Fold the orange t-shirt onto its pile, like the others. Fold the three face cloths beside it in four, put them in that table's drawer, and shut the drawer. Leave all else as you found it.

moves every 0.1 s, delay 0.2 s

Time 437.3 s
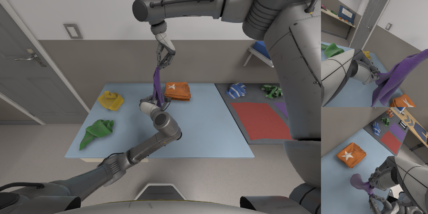C548 R501569379462593498593538503000t518547634i527555636m505553635r489552631e564508322 L490608356518540590598500480000t517458635i526446636m509445637r488449631e446640273 E500548

Rt505538477 Lt506456476
Rt505538477 Lt506456476
Rt505538477 Lt506456476
Rt505538477 Lt506456476
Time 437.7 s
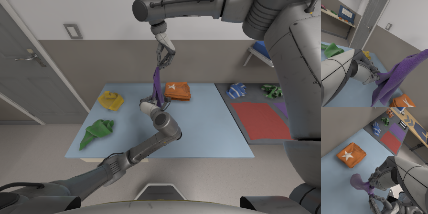C548 R501569379462593498593538503000t518547634i527555636m505553635r489552631e564508322 L490608356518540590598500480000t517458635i526445636m509445637r488449631e446640273 E500548

Rt505538477 Lt506456476
Rt505538477 Lt506456476
Rt505538477 Lt506456476
R501499498500499500500t505538477 L499498499499501500500t506456476
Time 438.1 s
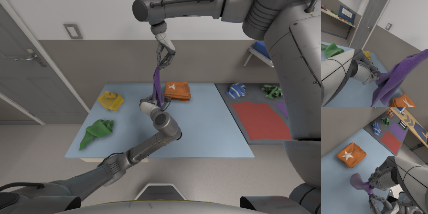C548 R501569379462593498593538503000t518547634i527555636m505553635r489552631e564508322 L490608356518540590598500480000t517458635i526445636m509445637r488449631e446640273 E500548

R503499496500496500500t505538477 L497497499498504500500t506456476
R505500494500493500500t505538477 L494495498497507500500t506456476
R507500492500489500500t505538477 L492494497496510500500t506456476m496516491
R508500490500487500500t505538477 L491492497496512500500t506456476
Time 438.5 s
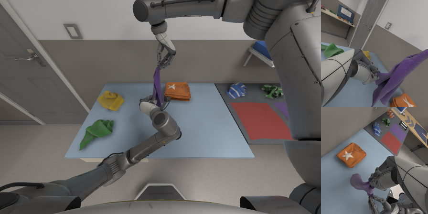C548 R502569379463593497593538506000t518547634i527555636m505553635r489552631e565507322 L489607356521541589597500477000t517457635i526445636m509445637r488449631e446640273 E500548

R509500490500487500500t505538477 L490491497496513500500t506456476e479498503
R509501490500486500500t505538477 L491491497495513500500t506456476e479497504
R509501490500486500500t505538477 L491491497495512500500t506456476e482497504
R509500490500486500500t505538477 L492492497495512501500t506456476e483496503
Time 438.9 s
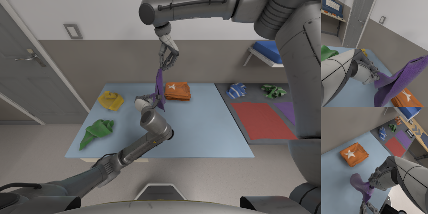C548 R505569375464593491590537522000t518547634i527554636m505553635r489552632e572507321 L486605355535547581592498462000t517457635i526445636m507445637r488449631e438641273 E500548

R509500489500486500500t505538477 L493492497495513501500t506456476e484496504
R508500489500486500500t505538477 L494491497495513500500t506456476e484495505
R508501489500486500500t505536479m500488494 L494491496495512501500t506457476e486495507
R508501489500487500500t504535479 L495491496495512502500t506457476e488493510
